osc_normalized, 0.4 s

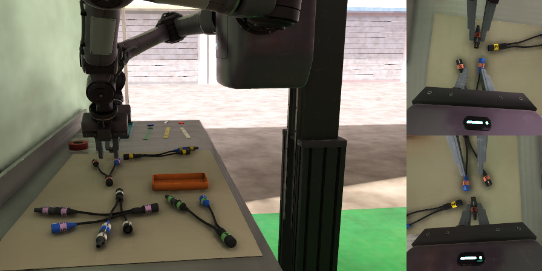R 428 -180 861, 0 42 -91, 100 2 0, 15. L 428 -87 864, 1 -44 -90, -100 -1 -1, 29. Base. Camera 295 952 1136, -12 -97 -22, -99 12 0

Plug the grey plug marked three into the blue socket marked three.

[-0.073, -0.023, -0.003, -0.013, -0.001, -0.076, 1.00, -0.050, 0.021, 0.004, 0.002, 0.010, -0.081, 0.47, 0.000, 0.000, 0.000]
